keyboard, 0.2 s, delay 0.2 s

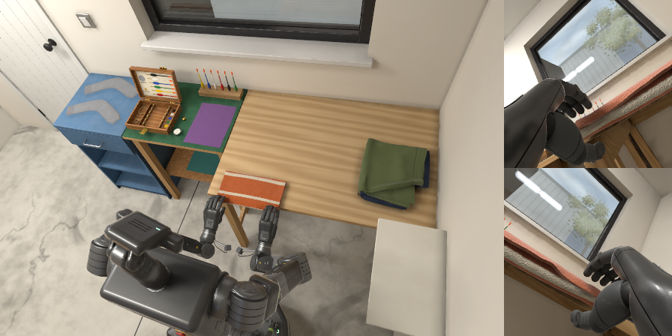R -135 1402 667, 27 35 90, 10 -94 33, 54, tips 15 12 124, 21 81 125, 4 81 125, -13 81 122, -27 84 109. L -349 1403 732, 27 35 90, -10 94 -33, 54, tips 15 -12 124, 21 -81 125, 4 -81 125, -12 -81 122, -28 -84 109. Base. Camera 1401, -13 83 54, 99 15 0

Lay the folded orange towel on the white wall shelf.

R> d3 r1 w8 L> d2 r1 w8
